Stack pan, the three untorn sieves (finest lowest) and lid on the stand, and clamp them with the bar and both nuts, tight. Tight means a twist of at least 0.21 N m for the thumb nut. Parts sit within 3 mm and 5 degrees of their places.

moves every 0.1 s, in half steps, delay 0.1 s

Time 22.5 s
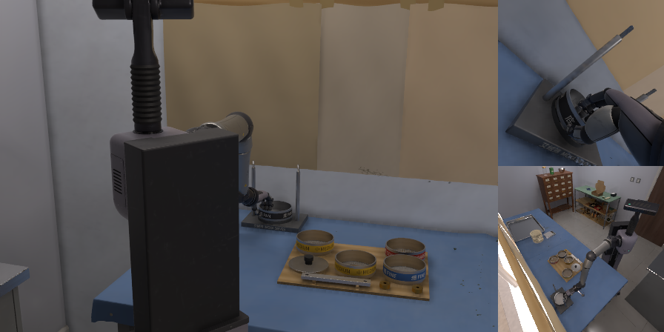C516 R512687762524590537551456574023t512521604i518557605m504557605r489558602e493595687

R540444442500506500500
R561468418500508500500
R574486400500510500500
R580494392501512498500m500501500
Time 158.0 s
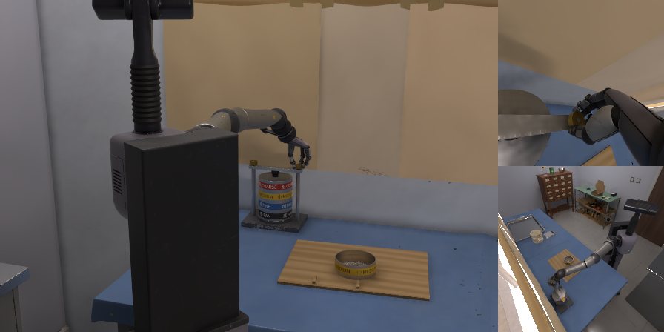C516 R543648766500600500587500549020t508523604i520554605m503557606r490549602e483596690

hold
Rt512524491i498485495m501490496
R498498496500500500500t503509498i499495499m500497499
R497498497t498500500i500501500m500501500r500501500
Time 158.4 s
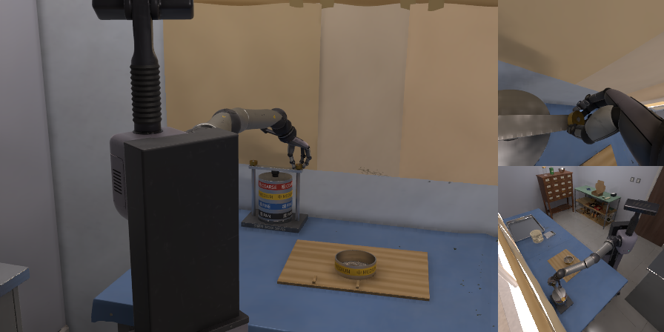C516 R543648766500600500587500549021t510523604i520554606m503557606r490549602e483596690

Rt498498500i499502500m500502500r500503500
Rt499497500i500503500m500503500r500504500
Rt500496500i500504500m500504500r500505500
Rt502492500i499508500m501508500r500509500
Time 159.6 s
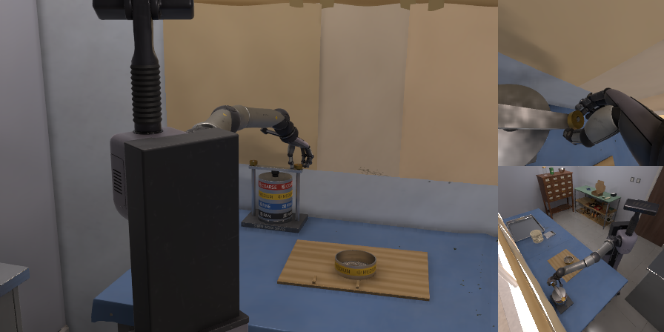C516 R543648766500600500578501562036t512514604i518563606m503564605r490564602e483594690

R498498496500402500500
R498498496501418498500
hold
R497496497501476498500
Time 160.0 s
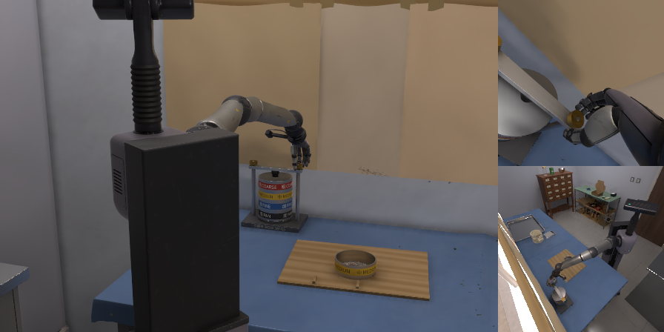C516 R543648766500600500537501593036t512515604i518563606m503564605r490564602e492585687

Rt500501500i499498500m500499500r500499500
Rt500505500i499494500m500494500r500495500
Ri500494500
Rt500504500i500494500m500494500r500495500
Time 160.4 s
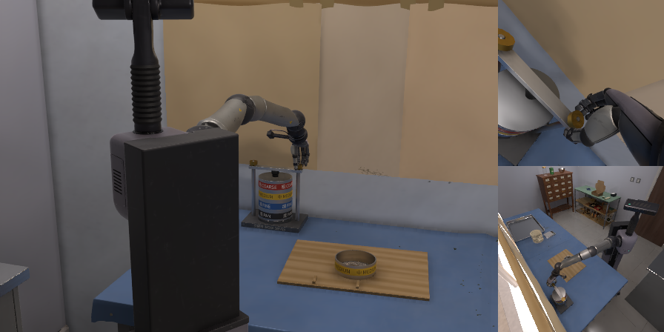C516 R543648766500600500533500594030t512517604i517560606m503560606r490561602e493585686

Rt500504501i500494500m500494500r500495500
Ri500499500m500497500r500495500
Rt500501500i500497499r500492500
Rt501514496i500490497m501495498
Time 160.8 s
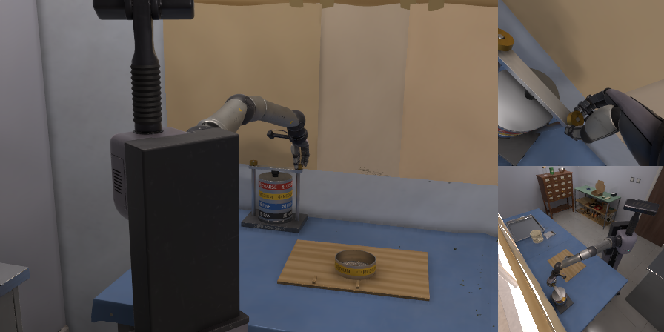C516 R543648766500600500534500594025t512520605i518557606m503557606r490555602e493585686

Rt503526490i499483494m501491496
Rt504531486i499479492m501489495
Rt504530487
Rt504531487i499478492m500488496r500498500
hold
R498496499500510500500
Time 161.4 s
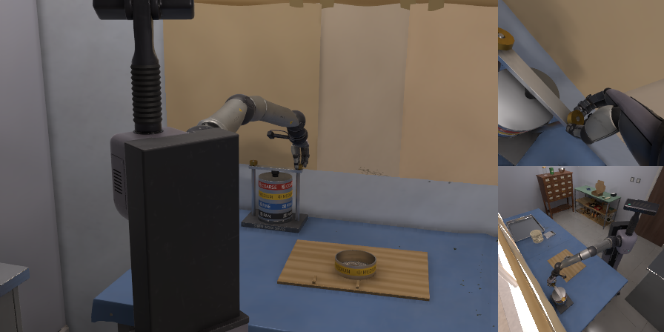C516 R543648766500600500534500594021t512523604i518556605m503556605r490549602e493585686

R500498497500522500500
R500498497500536500500
R500498497500544500500
R500498497500550500500
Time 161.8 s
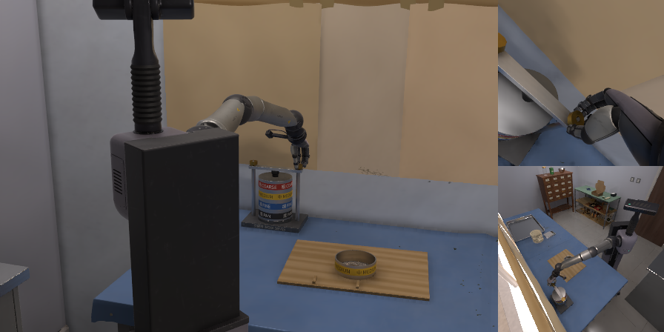C516 R543648766500600500543500590021t510522604i517555605m503556606r490548602e491585687

R500498497500552500500t509531486m501488495
R501498496500552500500
R501498496500552500500t513532486
R502498494500554500500
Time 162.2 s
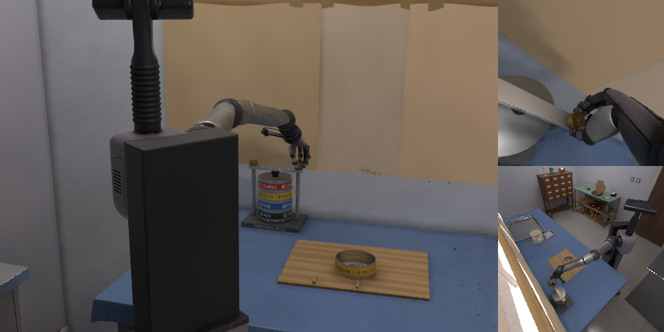C516 R543648766499600500566500575021t505522604i518554605m503557606r490548602e484589689

R504498493498554499500t510531486i499482493m501486494r500496498
R504498490498544499500
hold
R504498490500514500500
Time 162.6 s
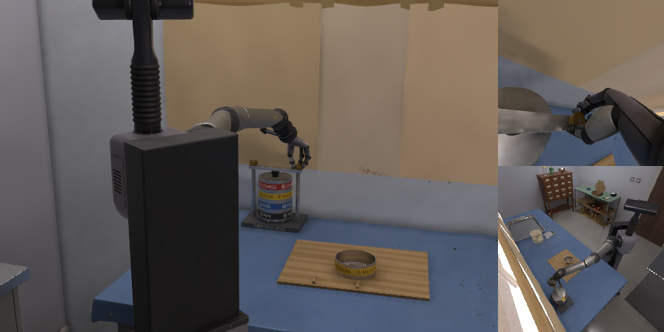C516 R543648767500600500585500552019t511523604i519552605m504557606r489548602e483595690

hold
hold
hold
R501498493t507522492i498489496m500489496r501497499
R498498496500500500500t502507499i499497499m500497499r500499500
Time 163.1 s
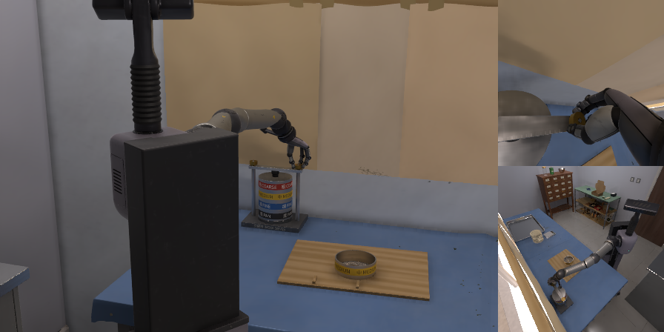C516 R543648767500600500587500549019t511523604i519552605m504557606r489548602e483596690

Rt500499500i500501500m500501500r500501500
R498498496t500498500i500502500m500502500r500502500
Rt501497500i500503500m500503500r500504500
Rt501496500i500505500m500504500r500505500
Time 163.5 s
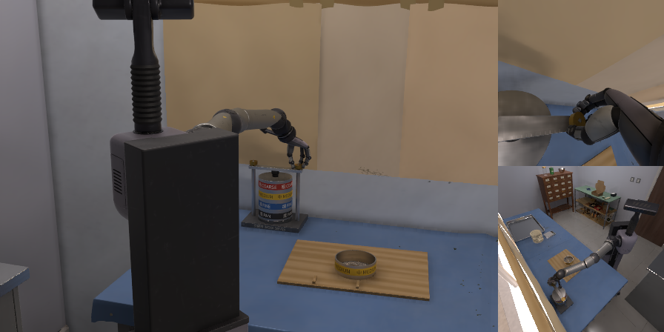C516 R543648767500600500587500549024t510521604i519554605m504560606r489550602e484596690

Rt501493500i500511500m499507499r500510500
Rt501495500i499509500m499503499r500510500
Ri498505500r500510500
hold
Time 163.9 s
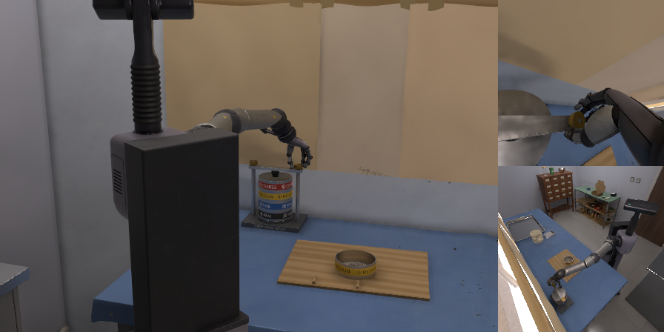C516 R543648767500600500587500549037t512515604i519564605m504565605r489560602e484596690

R498490499
R498476499
R498458493503498497500i500501500m500501500r500501500
R496440486505498491500
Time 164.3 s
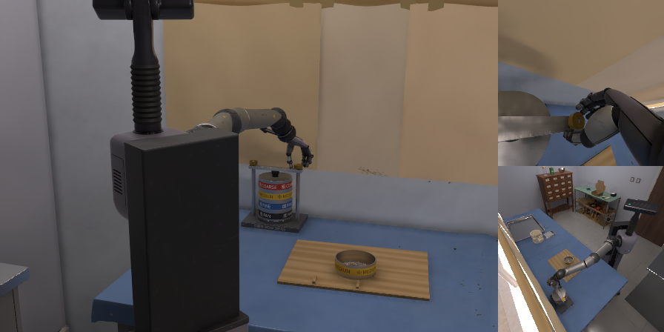C516 R543647767500600500587500549038t512514604i518564605m504564605r489565602e484596690

R494432476512496484500t501498500i500502500m500502500r500502500e421452503
R493430468517496475500
R493432462520494467500t501497500i500503500m500503500r500503500
R494436458521494463500
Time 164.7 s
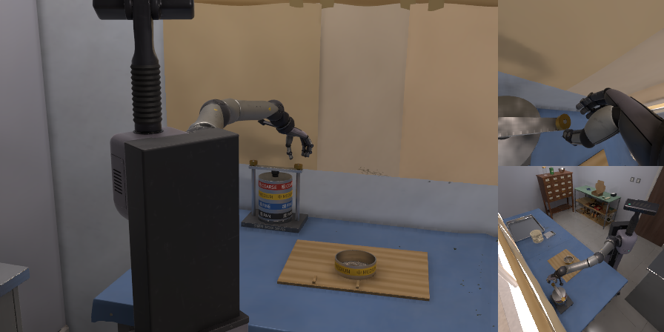C516 R543637765507600506586491551041t512513604i518566605m503566605r489566602e473588690

R494438455521494463500t500496500i500503500m500503500r500503500
R495440454521494463500
R495446456520496467500i500502500m500502500r500503500
R496456465515496473500
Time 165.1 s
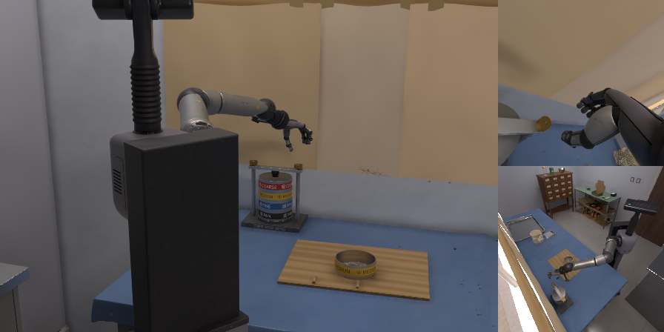C516 R542626758530593520578464551048t513509604i518569605m503570605r489570602e457576686

R498470475510498482500i500501500
hold
hold
hold
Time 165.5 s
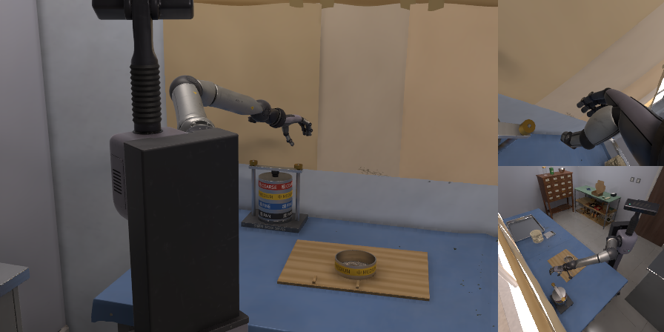C516 R542621754538589526573454550049t513509604i518570605m503570605r489571602e455571684

R497496497
hold
hold
hold
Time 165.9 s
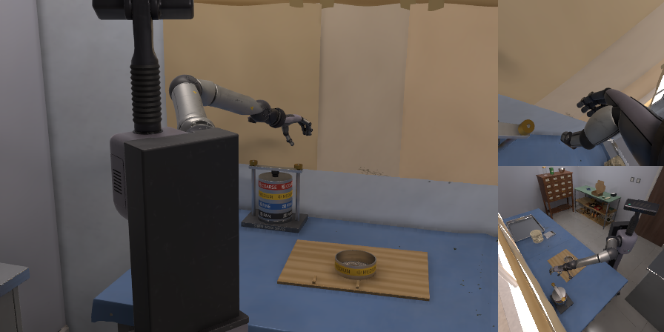C516 R542621754538589526573454550049t513508604i518570605m503570605r489571602e455570683

hold
hold
hold
hold
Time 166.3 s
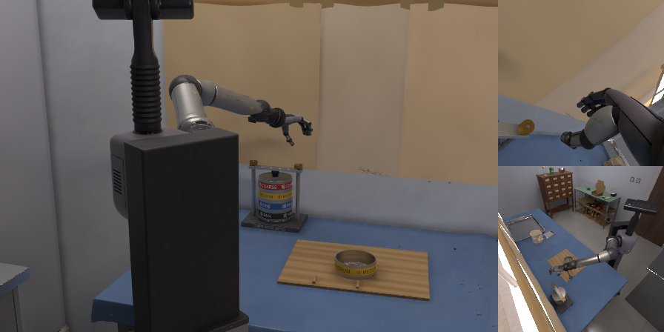C516 R542621754538589526573454550049t513508604i518570605m503570605r489571602e455570683

hold
hold
hold
hold
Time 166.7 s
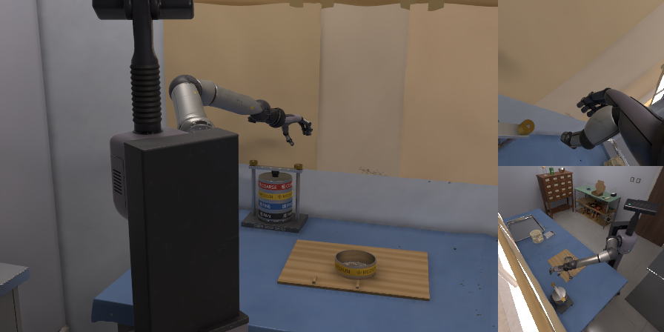C516 R542621754538589526573454550049t513508604i518570605m503570605r489571602e455570683

done
